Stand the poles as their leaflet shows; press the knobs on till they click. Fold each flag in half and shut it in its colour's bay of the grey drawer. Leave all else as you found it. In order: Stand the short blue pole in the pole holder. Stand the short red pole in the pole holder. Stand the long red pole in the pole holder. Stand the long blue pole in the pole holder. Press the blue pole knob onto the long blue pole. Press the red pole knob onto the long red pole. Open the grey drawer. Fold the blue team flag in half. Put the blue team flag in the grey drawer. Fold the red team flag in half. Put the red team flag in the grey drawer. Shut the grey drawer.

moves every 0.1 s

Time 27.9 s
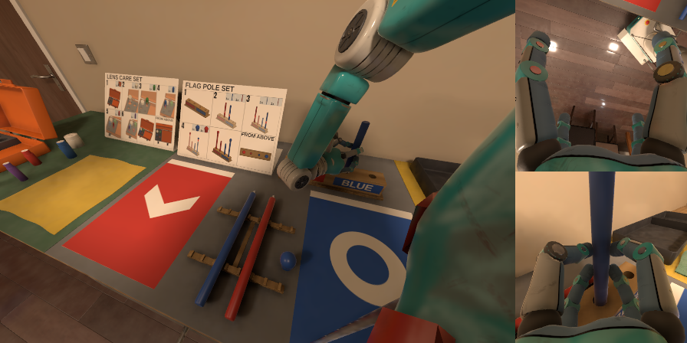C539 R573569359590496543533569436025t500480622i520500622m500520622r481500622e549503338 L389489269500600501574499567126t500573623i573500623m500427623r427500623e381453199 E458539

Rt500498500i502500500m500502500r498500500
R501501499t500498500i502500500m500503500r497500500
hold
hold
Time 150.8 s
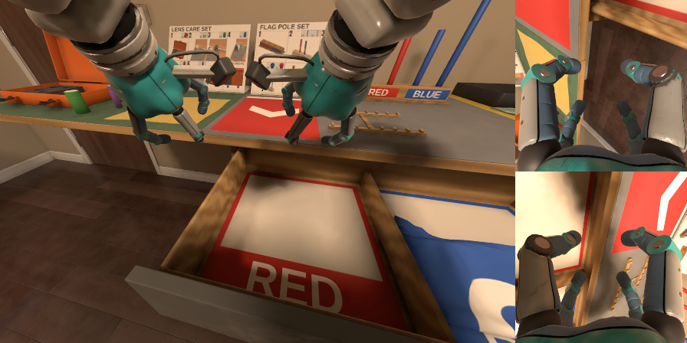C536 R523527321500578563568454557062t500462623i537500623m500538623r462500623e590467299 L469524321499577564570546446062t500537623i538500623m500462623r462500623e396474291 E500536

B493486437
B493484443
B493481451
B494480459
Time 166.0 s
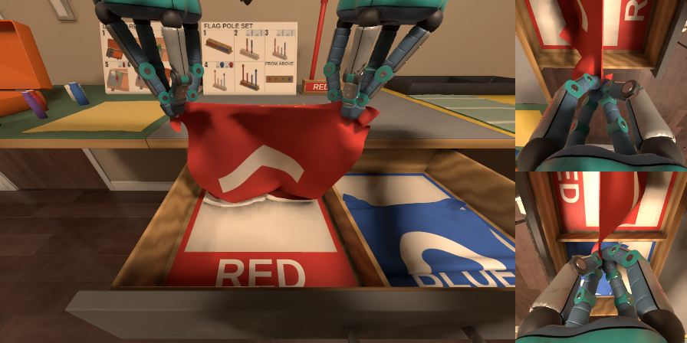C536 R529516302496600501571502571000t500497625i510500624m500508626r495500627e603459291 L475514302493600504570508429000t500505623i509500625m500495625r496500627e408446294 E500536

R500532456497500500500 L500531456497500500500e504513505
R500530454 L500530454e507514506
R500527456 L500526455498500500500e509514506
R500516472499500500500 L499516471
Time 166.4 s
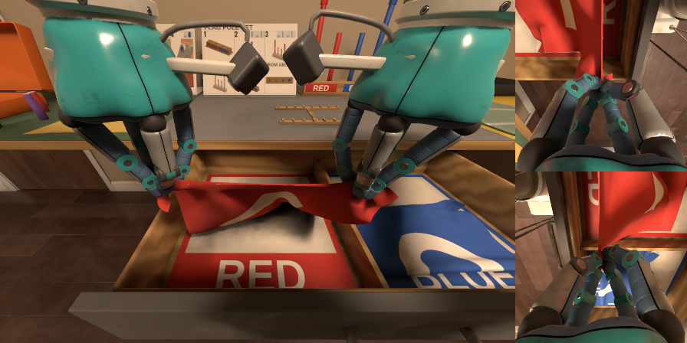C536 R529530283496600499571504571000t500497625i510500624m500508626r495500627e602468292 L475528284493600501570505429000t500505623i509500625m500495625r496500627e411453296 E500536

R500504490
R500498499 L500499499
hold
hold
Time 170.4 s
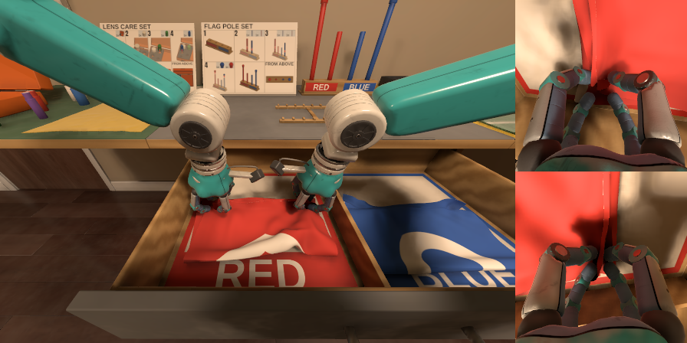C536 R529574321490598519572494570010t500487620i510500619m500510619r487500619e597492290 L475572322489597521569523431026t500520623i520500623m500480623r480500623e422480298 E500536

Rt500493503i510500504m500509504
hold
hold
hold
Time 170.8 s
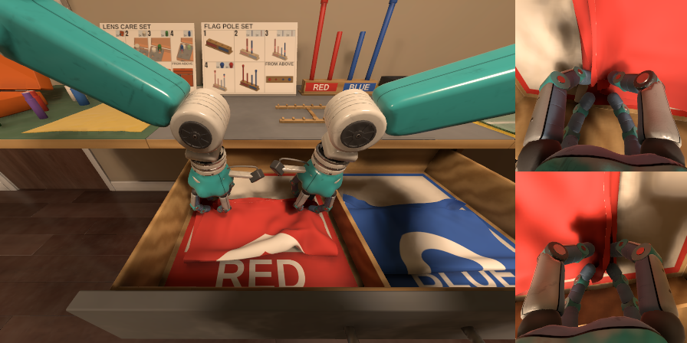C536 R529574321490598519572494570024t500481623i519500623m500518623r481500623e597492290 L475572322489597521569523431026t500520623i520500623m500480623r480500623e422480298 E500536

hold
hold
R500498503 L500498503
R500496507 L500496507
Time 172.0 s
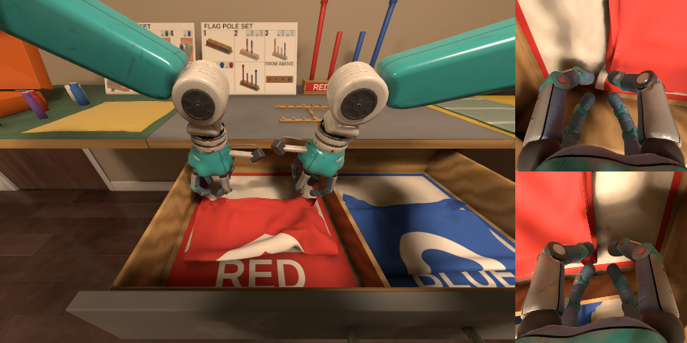C536 R530566326490598519572494569025t500480623i520500623m500519623r481500623e598488291 L476564327489597521569523431026t500520623i520500623m500480623r480500623e421476299 E500536

hold
R500498499 L501498499
R500495500e501502497 L501495499e498502499
R500489500e503504494 L500489500e494504497
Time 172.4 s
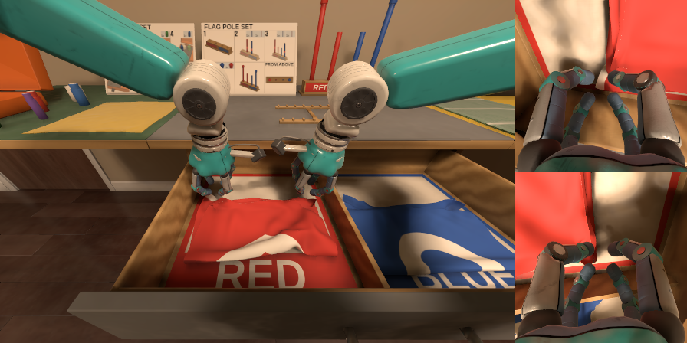C536 R529566326490598519572494570025t500480623i520500623m500519623r481500623e598489291 L476564327489597521569523431026t500520623i520500623m500480623r480500623e421477299 E500536

R500483499e503501492 L499484500e492503495
R500478499e502497492 L500479499e492499494
R500474500e502494492 L500473499e493496494
R500475499e501492493 L500474499e494494494
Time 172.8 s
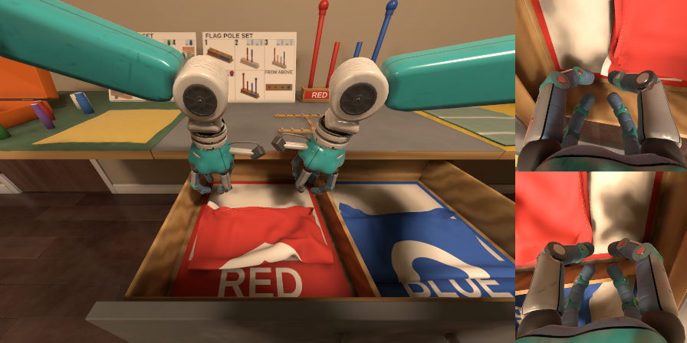C536 R530564326490598519572494570025t500480623i520500623m500519623r481500623e599495288 L476562327489597521569523431026t500520623i520500623m500480623r480500623e417484297 E500536

R500476499e500490494 L500476500501500500500e496492495
R500479499e500489495 L500479500e498491496
R500481499e500489495 L500481499e499491496
R500480500e499489495 L500480499e499490496
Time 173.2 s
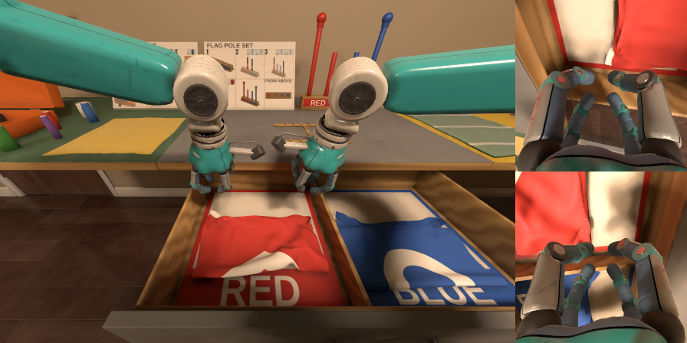C536 R530564326490598519572494570025t500480623i520500623m500519623r481500623e599500286 L476563327489597521569523431026t500520623i520500623m500480623r480500623e416490295 E500536

R500478500e499488495 L500478499e499489496
R500478499e499488495 L500478499e499490496
R500478499e499488495 L500478499e499490496
R500479499e499488495 L500478499e499490496
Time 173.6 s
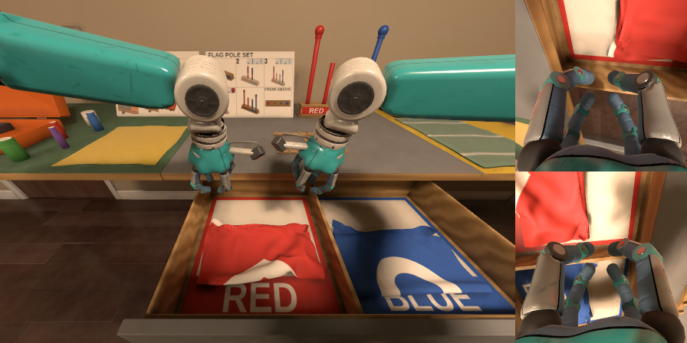C536 R530564326490598519571494570025t500480623i520500623m500519623r481500623e599504284 L476562327489597521568523431026t500520623i520500623m500480623r480500623e415494293 E500536

R500479499e499488495 L500479499e500490495
R500478499e499488495 L500478499e500491495
R500478499e498489495 L500478499e500491495
R500479499e498490494 L500479499e500493494
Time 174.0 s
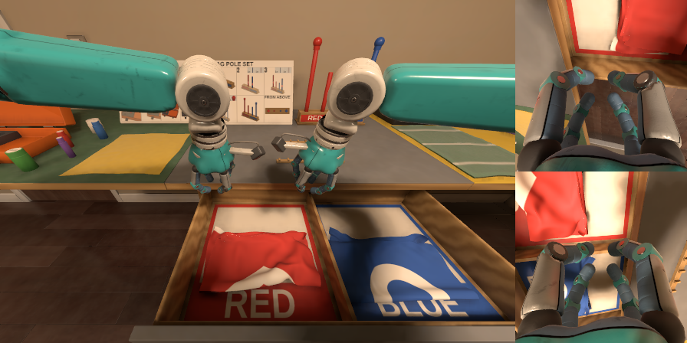C536 R530565326490598519571494570025t500480623i520500623m500519623r481500623e598508282 L476563327489597521568523431026t500520623i520500623m500480623r480500623e415499291 E500536

R500480499e497492493 L500480499e501495493
R500483499e496494492 L500484499e502497492
R500489499e496499492 L500490499e502502492
Re497504494 Le502507493
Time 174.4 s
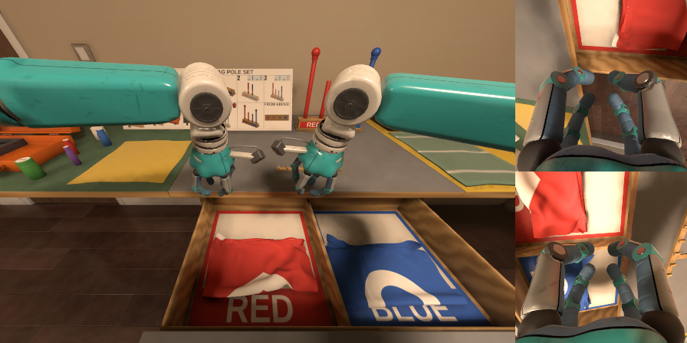C536 R530567326490598519571494570025t500480623i520500623m500519623r481500623e596513279 L476565327489597521569523431026t500520623i520500623m500480623r480500623e415505288 E500536

L500498500
hold
hold
hold
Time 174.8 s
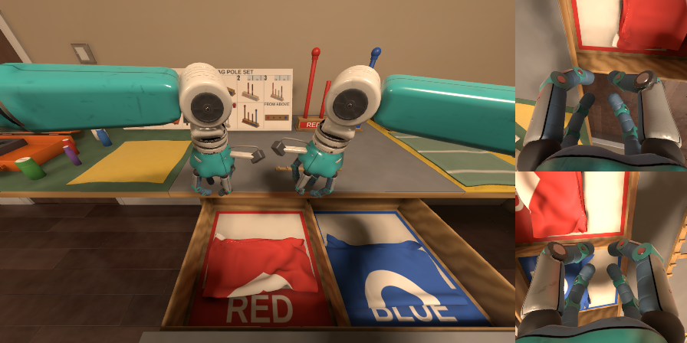C536 R530567326490598519571494570025t500480623i520500623m500519623r481500623e596514278 L476565327489597521568523431026t500520623i520500623m500480623r480500623e415506287 E500536

R497500481498495499500t500498500i502500500m500503500r498500500
R494504462495491498500
R492511450490489497500m500502500r498500500
R490516446486490496500
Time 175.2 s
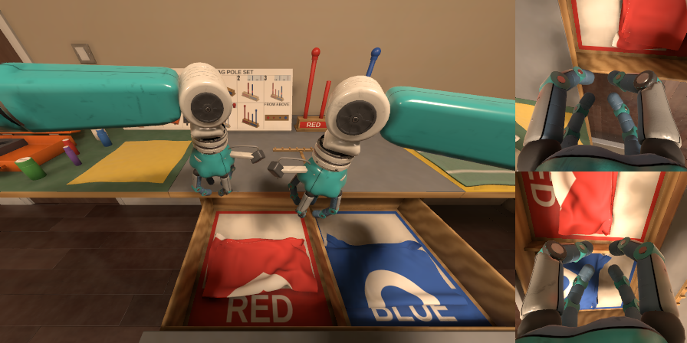C536 R527570310492599507562500579029t500478623i521500623m500521623r479500623e597516276 L476565327489597521568523431026t500520623i520500623m500480623r480500623e415506287 E500536

R488520443482495494500
R487522442481500492500
R486521441483503491500e478518492
R486520441486505491500
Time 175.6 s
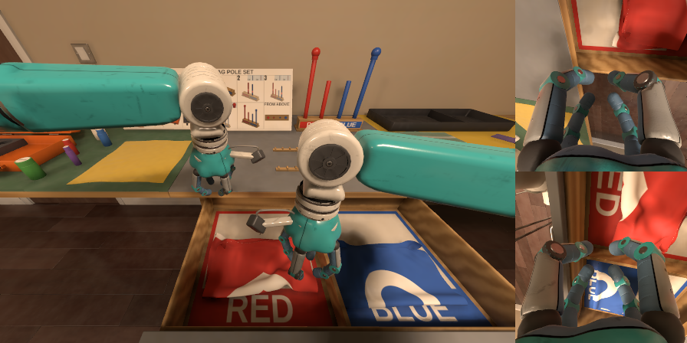C536 R521580284503598482563512577030t500478623i521500623m500521623r478500623e589524272 L476565327489597521568523431026t500520623i520500623m500480623r480500623e415506287 E500536

R486522442491506492500
R485525443497506494500
R486528447504505498500
R487532455509504502500
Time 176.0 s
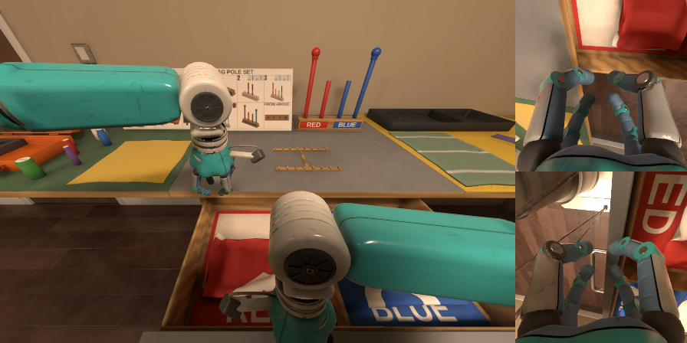C536 R515591261508598480569509571030t500478623i521500623m500521623r478500623e583534262 L476565327489597521568523431026t500520623i520500623m500480623r480500623e415506287 E500536

R490534468512503506500e503516475
R494533482512502507500
R499524500509501504500
R500509515507500501500i502500501
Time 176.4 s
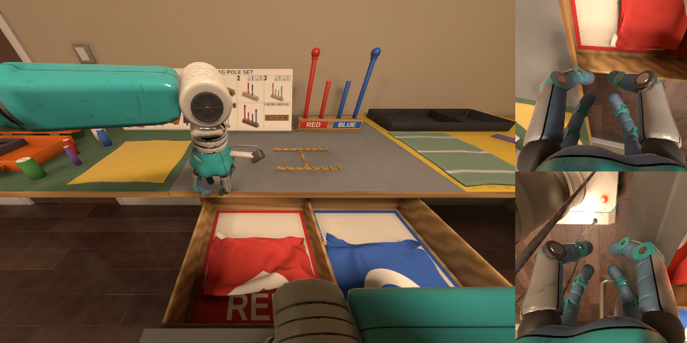C536 R513603256501600496571503571029t500478623i521500623m500520623r478500623e584539254 L476564327489597521568523431026t500520623i520500623m500480623r480500623e415506287 E500536

R501503527507500500500m500502501
R501502534508500500500
R501502541510500500500e499492514
R501501545512500500500e498491515
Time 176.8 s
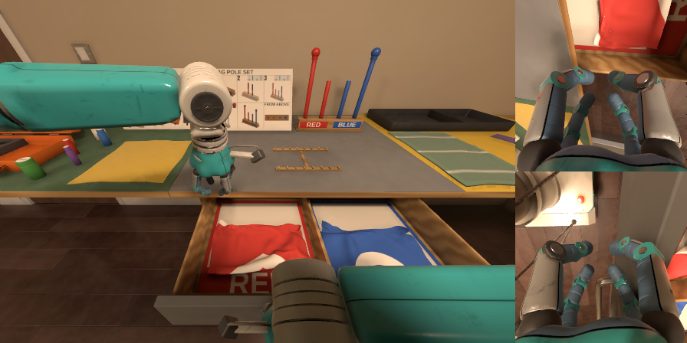C536 R513604268501600507571495571029t500478623i521500623m500521623r478500623e583537258 L476564327489597521568523431026t500520623i520500623m500480623r480500623e415506287 E500536

R501500547513500500500i502500501m500502500e498491514
R501498547514500500500e497492512
R501497547516500500500e497493511
R501497547516500500500i501500500e496493510
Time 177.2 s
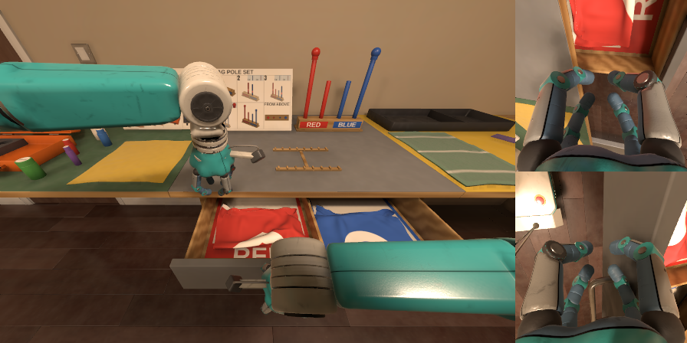C536 R513604290501595530571478567029t500478623i522500624m500521623r478500623e582534262 L476564327489597521568523431026t500520623i520500623m500480623r480500623e415506287 E500536

R500497546516500501500e495494509
R500497546516500501500m500503501e494495508
R500497545516500500500e492495507 L500499499
R500497545515500500500e490495508
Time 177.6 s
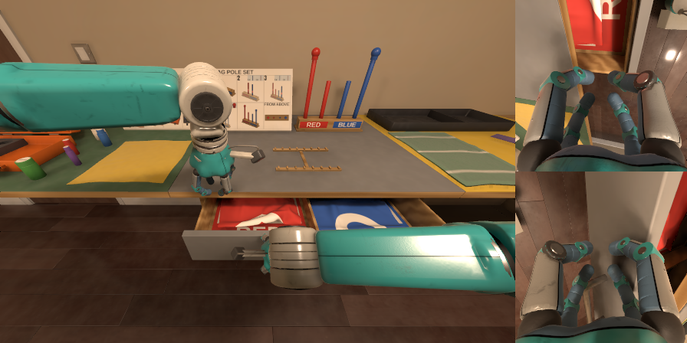C536 R513604307501587549571465562029t500478623i521500623m500521623r478500623e579532266 L476565327489597521568523431026t500520623i520500623m500480623r480500623e415506287 E500536

R500498545513500500500m500504501e489495508
R501499544511500500500i503500500e487495508
R501498544507500500500e486492510
R500497542504500500500e484491511
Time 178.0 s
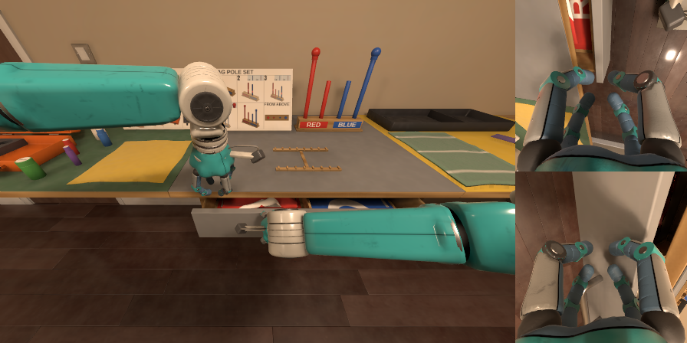C536 R514604328501578562570455555029t500478623i521500622m500520623r478500623e573529269 L476565327489597521568523431026t500520623i520500623m500480623r480500623e415506287 E500536

R500497536i503500501m500505501e484491510
R500498529e485492508
R500499522i503500501e487493506
R500499517m500505502
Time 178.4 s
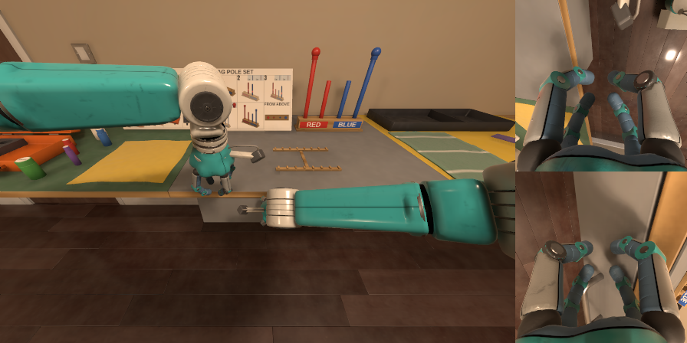C536 R514604340501578563571455555031t500478623i523500623m500523623r478500623e567526273 L476564327489597521568523431026t500520623i520500623m500480623r480500623e415506287 E500536

R500499508i499500500m500499500
hold
R500499505m500500501
hold
hold
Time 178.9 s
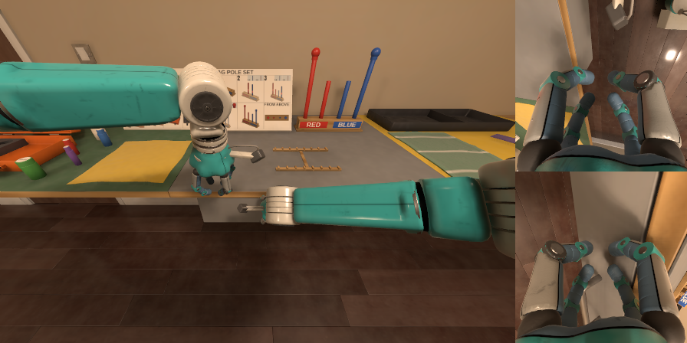C536 R514604341501577563571455554028t500478623i520500622m500520622r478500623e565526274 L476564327489597521568523431026t500520623i520500623m500480623r480500623e415506287 E500536

Rm500503502
Ri502500502
R501499500i503500502 Lt500505500i504500500m500496500r496500500
R501497485496500500500m500504502 Lt500513500i513500500m500487500r488500500
R501493466492500500500t500496500i508500501m500509501r496500500 Lt500521500i521500500m500479500r480500500
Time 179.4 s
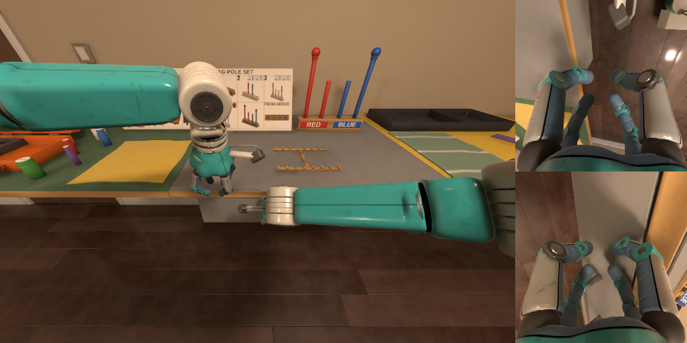C536 R514604341501578563571455555029t500478623i521500623m500521623r478500623e567526273 L476564327489597521568523431030t500522623i521500623m500479623r478500623e415506287 E500536

R500485452487500500500t500488500i513500500m500514500r487500500e528500499 Lt500525500i527500500m500474500r474500500
R500477449484500500500t500480500i520500499m500519499r479500500e527496502 Lt500526500i528500500m500473500r472500500
R500472458486500500500t500475500i525500499m500524499r474500500e521494503 Lm500480500
R500474467490500500500t500475500i525500499m500524499r474500500e516495502
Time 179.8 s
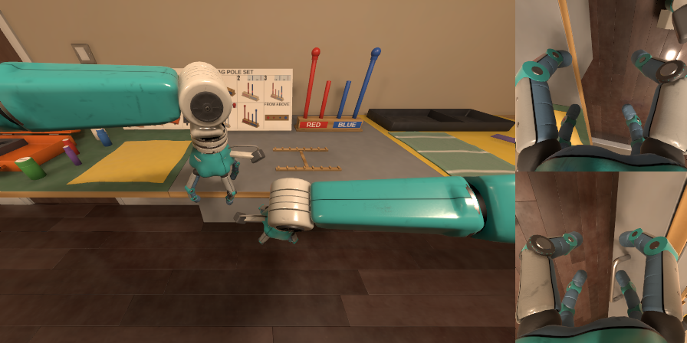C536 R514596319500589545571468563065t500460623i539500624m500539624r461500624e579525273 L476565327489597521568523431091t500553624i552500624m500448624r448500624e415506287 E500536

R500483481495500500500
R500493492498500499500
R500498498r496500499
hold
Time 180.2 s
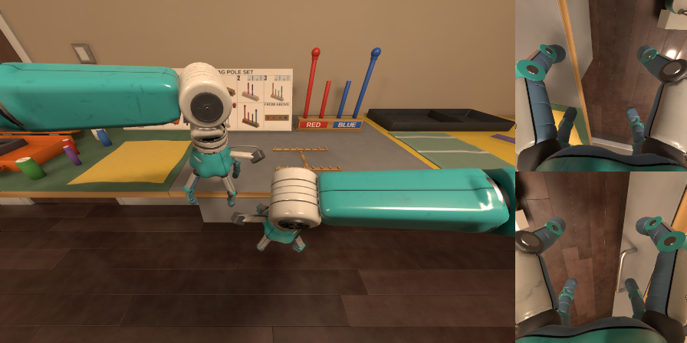C536 R514591314501591541570471565099t500443623i556500623m500556623r444500624e580524274 L476565327489597521568523431100t500557623i557500623m500444623r443500623e415506287 E500536

hold
hold
hold
hold
